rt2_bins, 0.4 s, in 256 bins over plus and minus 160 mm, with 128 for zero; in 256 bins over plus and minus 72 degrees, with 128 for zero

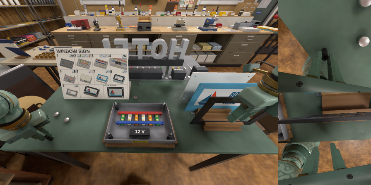R 341 -318 182, 0 0 -100, 17 -99 0, 26. L 337 401 42, 1 1 -100, 71 -71 0, 15. Base. Head 0 44. Camera 181 0 450, 72 0 -69, 0 -100 0

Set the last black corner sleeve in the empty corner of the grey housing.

0 128 128 128 128 128 128 196 129 128 146 128 128 128 255 128 128 128 128 128
